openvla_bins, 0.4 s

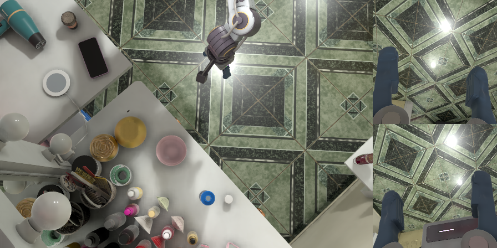R -108 -465 1142, 0 15 99, -64 -76 12, 72. L 88 -175 1140, 0 15 99, -64 -76 12, 72. Base. Camera 1378, 0 -15 -99

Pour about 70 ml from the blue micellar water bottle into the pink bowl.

128 128 128 128 128 128 255 128 128 128 128 128 128 255 205 153 128
